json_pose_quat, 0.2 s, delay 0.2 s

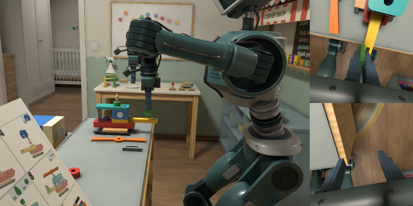R 491 -279 181, 1 -2 -100, 16 -99 2, 62. L 374 -1 125, -1 0 -100, 7 -100 0, 7. Base. Camera 228 1005 391, 11 -96 -24, -99 -13 3
{"right": {"position": [0.491, -0.279, 0.181], "rotation": [0.008, 0.997, 0.083, 0.002], "gripper": 0.062}, "left": {"position": [0.374, -0.001, 0.125], "rotation": [0.002, 0.999, 0.036, -0.006], "gripper": 0.007}, "base": [0.000, 0.000, 0.000]}

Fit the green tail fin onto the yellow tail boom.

{"left": {"position": [0.368, -0.011, 0.123], "rotation": [-0.001, 0.999, 0.040, -0.002], "gripper": 0.000}}
